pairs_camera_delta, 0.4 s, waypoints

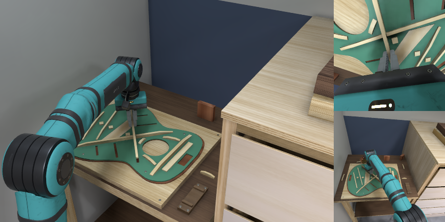R -128 44 1345, 2 83 56, -99 10 -12, 7. Camera 822, -2 -83 -56

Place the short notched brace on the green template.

position x=+2 y=+5 z=+2 grip=-1
